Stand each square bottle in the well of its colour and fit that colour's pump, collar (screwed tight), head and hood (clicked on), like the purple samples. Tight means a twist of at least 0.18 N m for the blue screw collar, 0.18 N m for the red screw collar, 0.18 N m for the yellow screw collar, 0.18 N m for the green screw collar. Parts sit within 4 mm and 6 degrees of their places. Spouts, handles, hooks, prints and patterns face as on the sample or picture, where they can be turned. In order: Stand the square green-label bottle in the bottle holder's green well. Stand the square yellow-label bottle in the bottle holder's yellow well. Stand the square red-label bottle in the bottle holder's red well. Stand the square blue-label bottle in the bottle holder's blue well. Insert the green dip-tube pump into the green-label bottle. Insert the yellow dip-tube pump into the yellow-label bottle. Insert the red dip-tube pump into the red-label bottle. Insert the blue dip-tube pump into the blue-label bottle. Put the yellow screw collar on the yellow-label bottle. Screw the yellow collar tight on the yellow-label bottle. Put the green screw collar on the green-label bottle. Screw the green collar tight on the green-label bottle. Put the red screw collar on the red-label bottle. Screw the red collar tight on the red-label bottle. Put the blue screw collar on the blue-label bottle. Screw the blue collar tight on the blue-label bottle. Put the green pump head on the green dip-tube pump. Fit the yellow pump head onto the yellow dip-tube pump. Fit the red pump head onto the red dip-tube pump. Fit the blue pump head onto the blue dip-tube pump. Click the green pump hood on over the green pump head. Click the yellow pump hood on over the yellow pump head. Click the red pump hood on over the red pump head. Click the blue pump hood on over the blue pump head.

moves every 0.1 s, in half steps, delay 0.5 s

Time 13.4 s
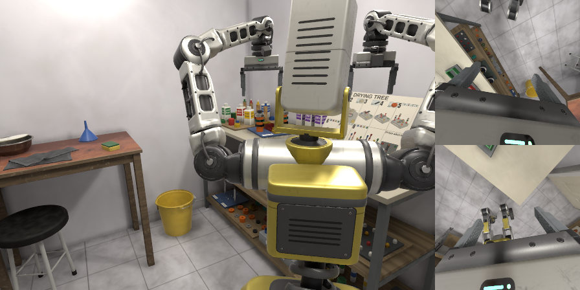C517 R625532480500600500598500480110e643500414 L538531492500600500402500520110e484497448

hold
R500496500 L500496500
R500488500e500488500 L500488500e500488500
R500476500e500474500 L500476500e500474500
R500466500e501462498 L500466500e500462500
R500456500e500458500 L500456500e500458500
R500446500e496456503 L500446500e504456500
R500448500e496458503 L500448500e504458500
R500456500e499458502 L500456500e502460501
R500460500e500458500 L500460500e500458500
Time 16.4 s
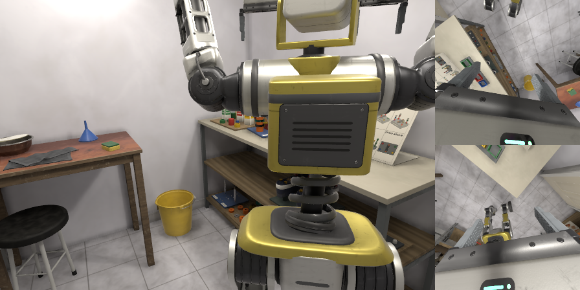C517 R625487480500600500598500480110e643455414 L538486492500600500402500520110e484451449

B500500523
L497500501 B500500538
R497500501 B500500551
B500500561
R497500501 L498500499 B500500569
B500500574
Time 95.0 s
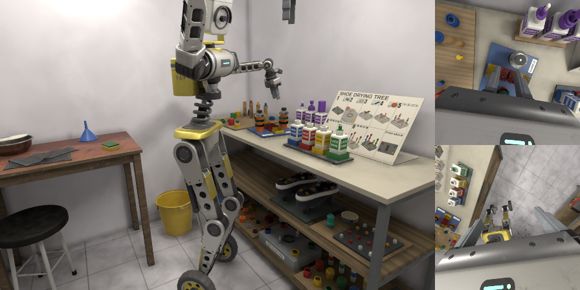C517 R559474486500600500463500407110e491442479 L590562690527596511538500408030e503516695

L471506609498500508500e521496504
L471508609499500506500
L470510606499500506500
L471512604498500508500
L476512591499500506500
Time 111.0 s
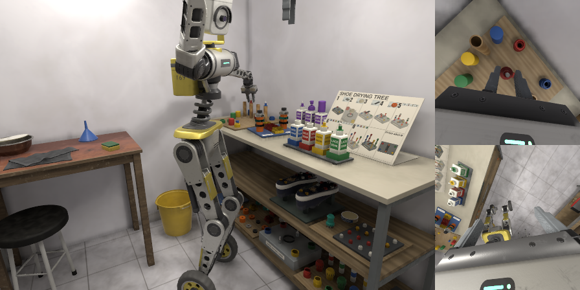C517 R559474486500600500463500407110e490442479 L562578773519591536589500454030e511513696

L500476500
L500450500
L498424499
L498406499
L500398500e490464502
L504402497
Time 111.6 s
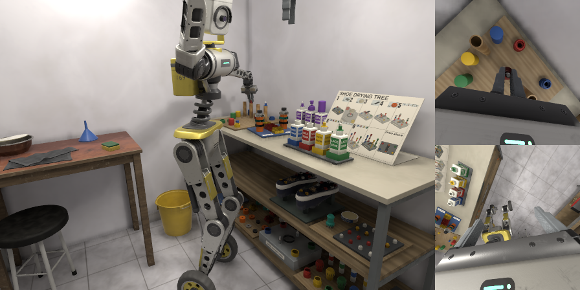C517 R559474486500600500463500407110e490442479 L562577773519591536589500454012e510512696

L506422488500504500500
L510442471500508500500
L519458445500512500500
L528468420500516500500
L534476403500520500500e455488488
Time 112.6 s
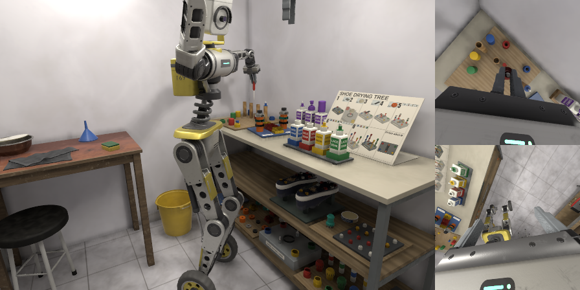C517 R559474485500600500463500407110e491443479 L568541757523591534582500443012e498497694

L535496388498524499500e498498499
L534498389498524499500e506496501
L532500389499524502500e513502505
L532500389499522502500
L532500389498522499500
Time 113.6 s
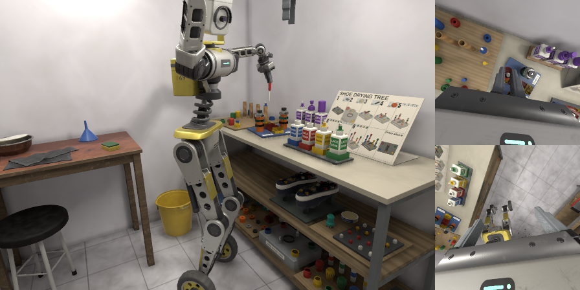C517 R559474486500600500463500407110e491442479 L587538698534591522552501415012e496495693

L526502388499524502500
L526502388500522500500
L526504388500522500500
L524504387500524500500
L523502388498524499500
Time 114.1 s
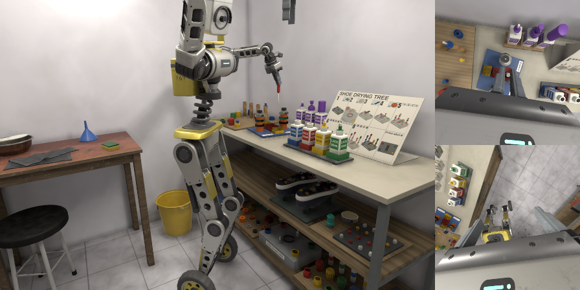C517 R559474486500600500463500407110e491442479 L594539668538591514533500405012e511495696

L522504388498522499500
L520504387500522500500
L521504385500524500500
L521504385500524500500
L520504387498522499500e594524427
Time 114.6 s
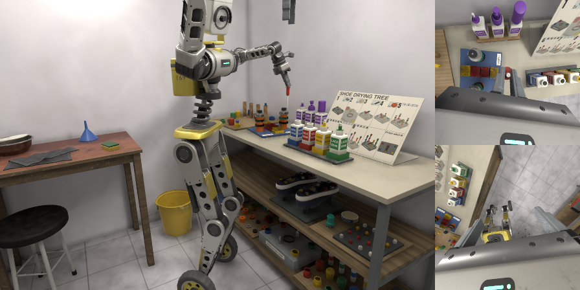C517 R559474486500600500463500407110e490442479 L601539638540591505512501401012e538499694

L518506386498522499500e585518418
L518506386500524500500e577516411
L516508389500524500500e565514412
L515510396498522499500
L510512415498516499500
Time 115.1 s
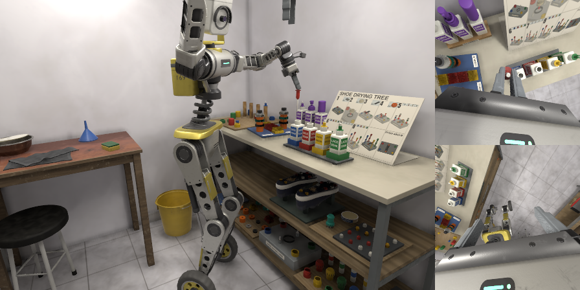C517 R559474486500600500463500407110e490442479 L606540608540591497491500400012e567508677

L506514440500512500500
L505514469
L503512490
L500506500
L499502502
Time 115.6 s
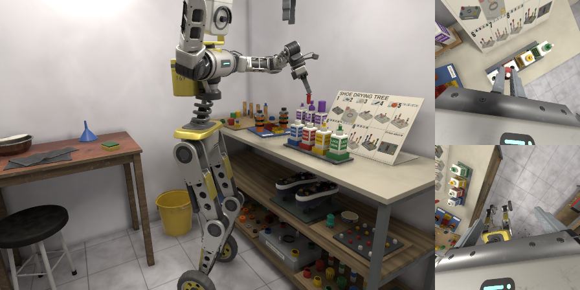C517 R559474485500600500463500407110e491443479 L611543580539591489472500404012e583511656

hold
hold
L500520500
L501542498
L500564500
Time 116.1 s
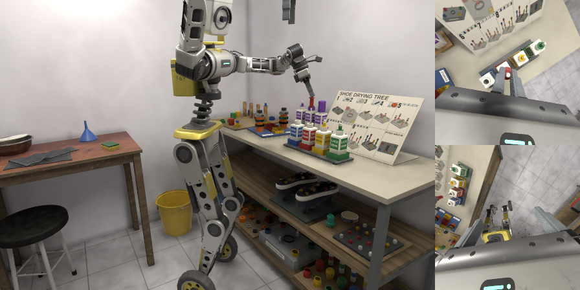C517 R559474486500600500463500407110e491443479 L611545576539591488470500405012e585513652

L500576500498500499500
L500574500
L500562500
L500548500
L499542502
L500540500
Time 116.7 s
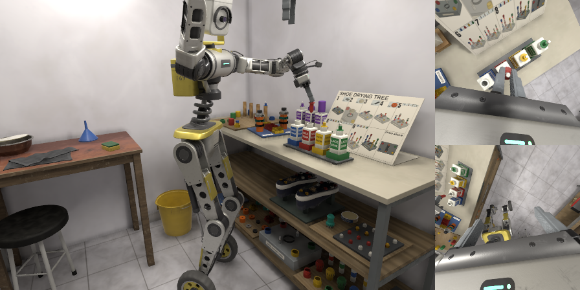C517 R559474485500600500463500407110e491443479 L611555576539591488470500405012e583518654

L500540500
L498532499
L500518500
L500506500
hold
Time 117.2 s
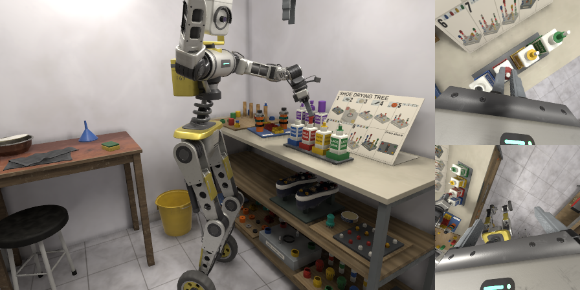C517 R559474486500600500463500407110e491443479 L611570576539591488470500405012e581524654

hold
L500502500500500500518
hold
hold
hold
L500488500
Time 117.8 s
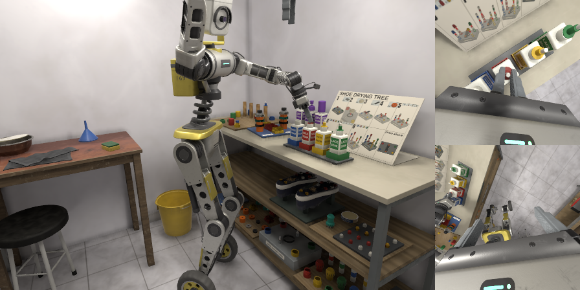C517 R559474486500600500463500407110e491443479 L611576576539591487470500405012e581526654

L500466500
L500452509502500501500
L496452525503500504500
L491456549502500505500e485466542
L486464576501500507500e468462567
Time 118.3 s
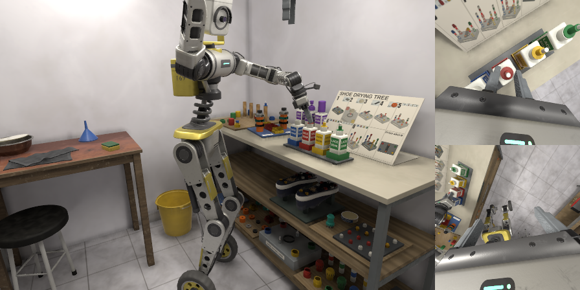C517 R559474486500600500463500407110e491443479 L611575576539591487470500405030e581525655

L484474593501500507500
L481484603503500508500
L481488607503500508500
L480492609504500509500
L480496609504500509500
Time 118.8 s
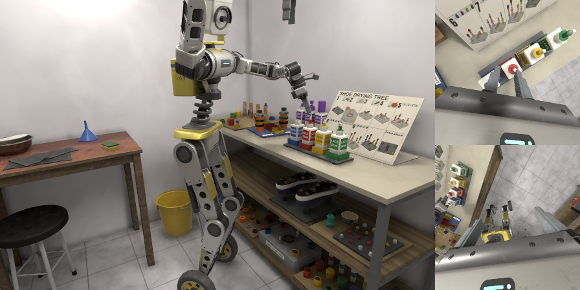C517 R559474485500600500463500407110e491442479 L610563586536593488470500405030e578518663

L480498609503500508500
L480500609503500508500
L480502609503500508500
L480504609503500508500
L482504610503500508500
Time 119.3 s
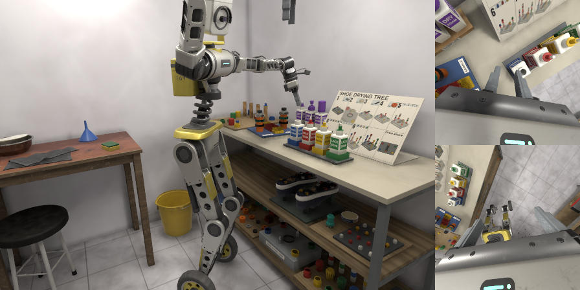C517 R559474486500600500463500407110e491443479 L604560614529595491470500405030e558508685

L482504610503500508500e426472514
L480504609504500509500
L481504607503500508500
L480506609503500508500
L480506609503500508500
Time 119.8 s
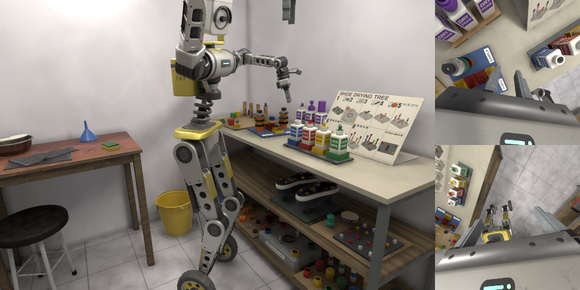C517 R559474486500600500463500407110e491443479 L599561643522597492470500405030e533496695

L480506609504500509500
L482508610504500509500e478498500
L482508610504502506500e482502500
L480506609504502506500e491502500
L478506608504500509500e500500500
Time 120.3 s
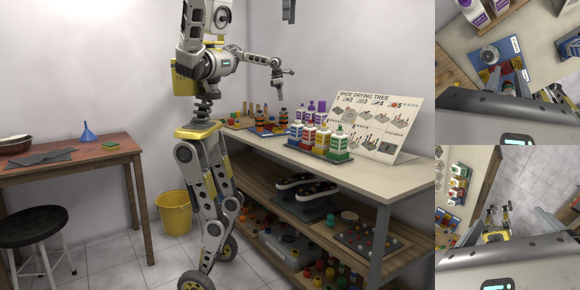C517 R559474486500600500463500407110e490442479 L593562672515599494470499405030e518490696

L481508607504500509500e508508502
L483510608503500508500
L484512606503500508500
L482512605504500506500
L483514590504500506500
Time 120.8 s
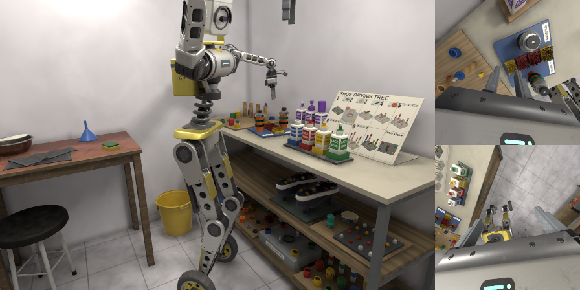C517 R559474486500600500463500407110e491442479 L588564701508600497470500405030e514490696

L487516570
L492516543
L497514519502500501500
L501510503
hold
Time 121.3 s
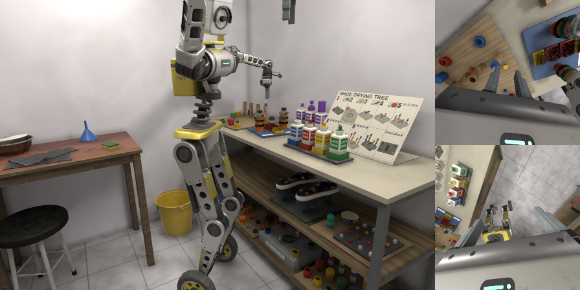C517 R559474486500600500463500407110e490442479 L583567729501600499470499405030e521493696

hold
hold
L503506495
L504514488
L503524490
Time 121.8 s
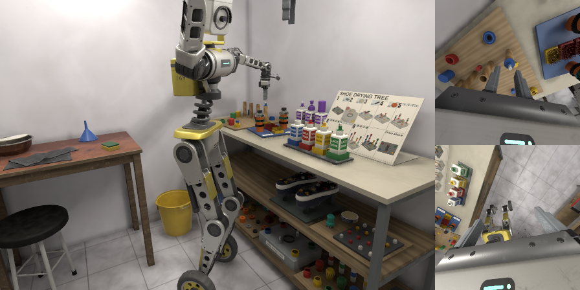C517 R559474485500600500463500407110e490442479 L582570734500600500469499405030e524495696

L500532496
L500532500501500498500
L502526501
L500518500
L500512500
hold
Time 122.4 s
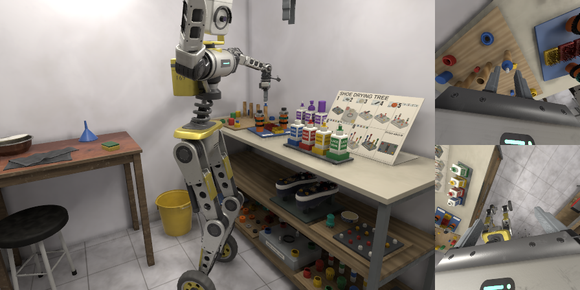C517 R559474485500600500463500407110e491442479 L583574732500600500470500405030e525496696

L500502500
L500500500500500500470
hold
hold
hold
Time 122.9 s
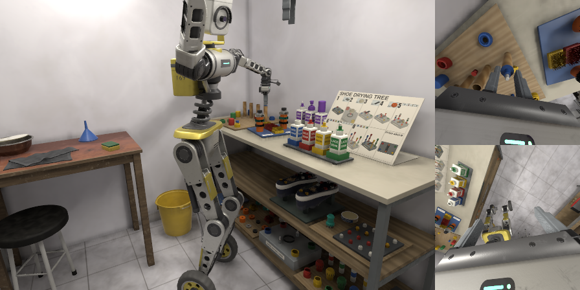C517 R559474486500600500463500407110e491442479 L583579732500600500469500405030e526497696

hold
hold
L500478500
L500450500e481492502
L498424499e479486502
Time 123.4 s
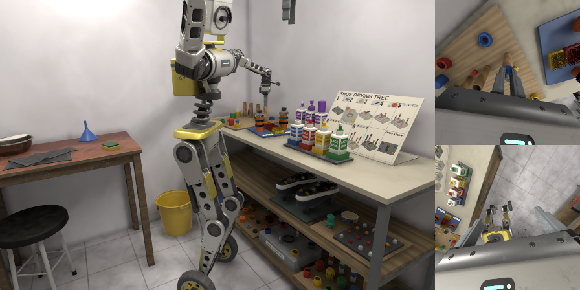C517 R559474486500600500463500407110e491442479 L583579732500600500469500405012e526497696

L500406500e479482501
L500398500e482484500
L499402497e489480499
L501420485e489484499
L504440471e489486499
L509458444
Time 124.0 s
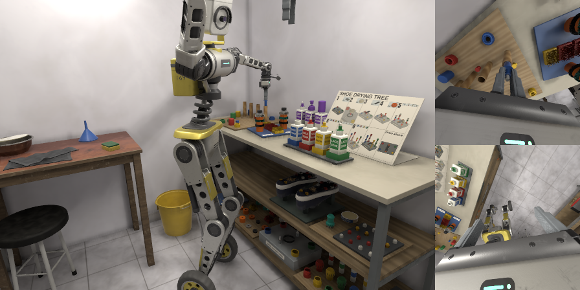C517 R559474486500600500463500407110e491442479 L583565732500600500469500405012e522494696

L511470418
L514478399
L513486392
L515492388
L515496388e506502501
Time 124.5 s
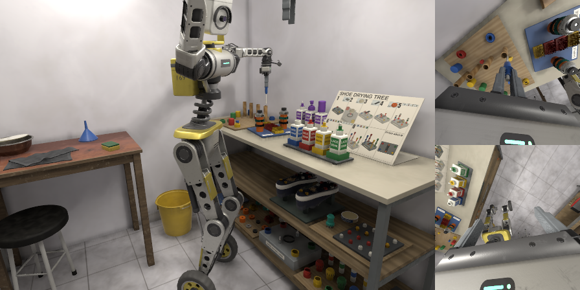C517 R559474486500600500463500407110e491442479 L583545726500600500470501405012e518489696

L515498387
L515500387
L515502388
L515500388
L515500388
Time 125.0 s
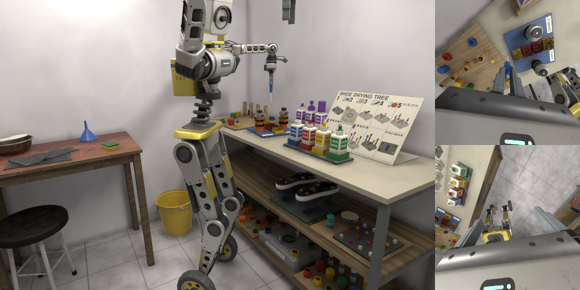C517 R559474486500600500463500407110e491442479 L587541698500600501469501405012e515486695

L515500388e564530497
L515502388e575542494
L515502391
L514502390
L515502388
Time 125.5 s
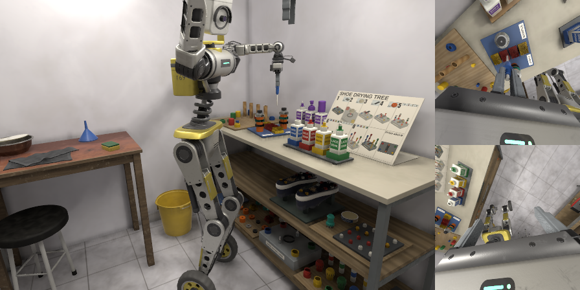C517 R559474486500600500463500407110e490442479 L591541668500600501469501405012e524489695

L515502388
L515502388
L515504388
L515504388e590532420
L514506390e577504420
